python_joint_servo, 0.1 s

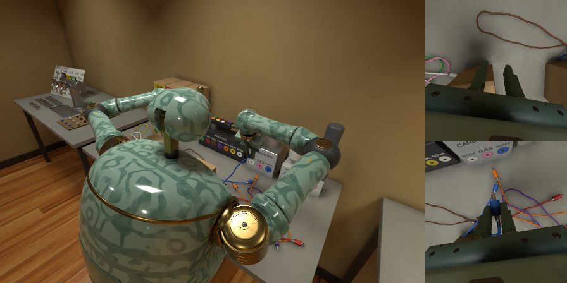R joints 122 18 -96 99 118 -101 113, 544 -34 209, 35 -1 -94, -1 -100 1, 17. L joints 128 79 -102 112 127 -102 46, 488 391 198, 23 -9 -97, -34 -94 0, 30. Torso joints 221. Base. Camera -185 -346 732, 70 50 -51, 60 -80 4
right.servo_j([2.130, 0.311, -1.683, 1.735, 2.068, -1.771, 1.979])
right.gripper.move(0.017)
left.servo_j([2.236, 1.375, -1.789, 1.957, 2.225, -1.788, 0.798])
left.gripper.move(0.030)
torso.move(0.221)
base.move(0.000, 0.000, 0.000)

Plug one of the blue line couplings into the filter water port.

right.gripper.move(0.000)
